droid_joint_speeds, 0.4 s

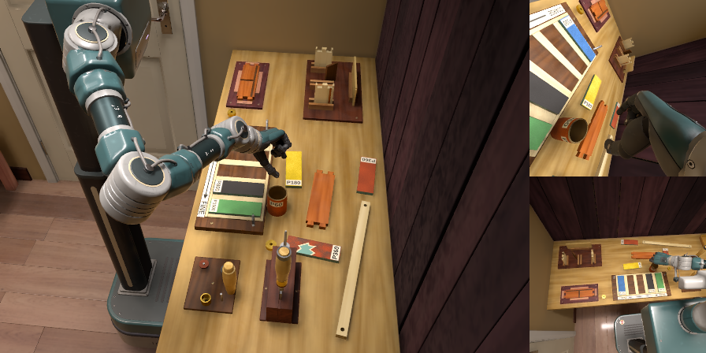R joints 71 63 -106 126 22 -31 9, 451 -105 165, 51 -9 -85, 22 98 3, 34, tips 15 13 124, 15 81 125, 6 44 74, -10 40 66, -22 39 59. Torso joints 899. Base. Camera 483 -1003 1094, -5 67 -74, 100 8 0

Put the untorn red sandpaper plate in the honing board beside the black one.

[-0.49, -0.58, 0.88, -0.44, 0.03, -0.35, 0.53, 0.64, 0.000, 0.000, 0.000, 0.000, 0.000, 0.000, 0.000, 0.000, 0.000, 0.000, 0.000, 0.000, 0.000, 0.000, 0.000, 0.003, 0.000, 0.000, 0.000]
